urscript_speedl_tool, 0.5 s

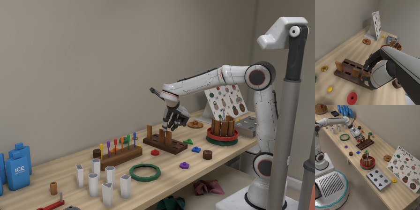R 70 605 1588, -27 94 22, 65 1 76, 30, tips 21 41 176, 34 92 178, 9 91 178, -14 57 94, -30 56 85. Base. Camera 734, 1 29 96, 100 -2 0

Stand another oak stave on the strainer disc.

speedl(in_tool([-0.011, 0.015, 0.029, 0.00, 0.01, -0.02]), a=5)
rq_move(215)
set_thumb([0.000, 0.008, 0.000])
set_index([0.000, -0.008, 0.000])
set_middle([0.000, -0.010, 0.001])
set_ring([0.000, 0.000, 0.000])
set_little([0.000, 0.000, 0.000])
set_base([0.000, 0.000, 0.000])
